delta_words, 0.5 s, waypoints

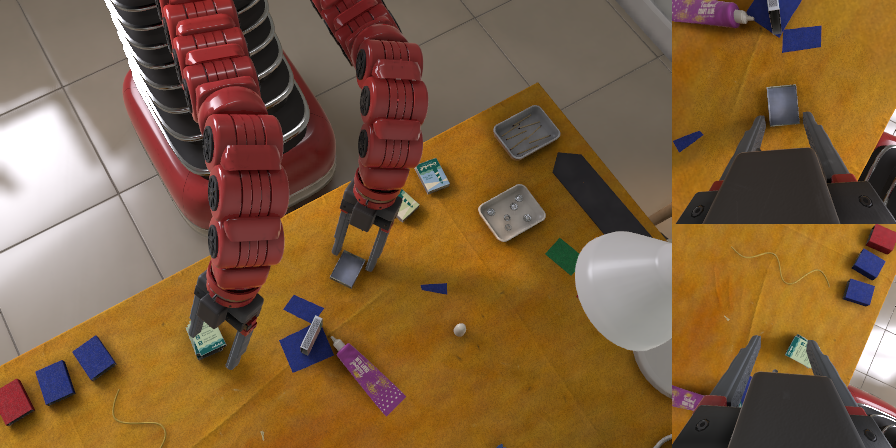R -154 1005 235, -26 91 -32, -77 0 64, 60. L 47 1098 403, -18 92 -36, -89 0 45, 49. Camera 1114, 1 92 38, 100 -2 0

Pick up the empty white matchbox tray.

R right 0 L right 0 tipaway 0 close 9
